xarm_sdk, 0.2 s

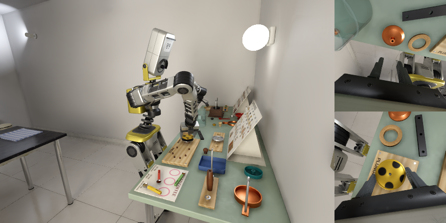R 263 29 862, -25 43 -87, 86 51 0, 80. L 212 286 941, -45 0 -89, 1 -100 0, 37. Base. Camera 549 -974 1314, -38 89 -26, 92 38 -5
right.set_servo_cartesian([262.7, 28.7, 862.0, -179.9, -30.1, 120.3])
right.set_gripper_position(615)
left.set_servo_cartesian([211.8, 285.9, 940.7, 179.9, 26.7, 0.3])
left.set_gripper_position(286)
base.move(0.0, 0.0, 0.0)

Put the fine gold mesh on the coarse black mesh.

right.set_servo_cartesian([262.7, 28.7, 854.0, -179.9, -30.0, 120.3])
right.set_gripper_position(540)
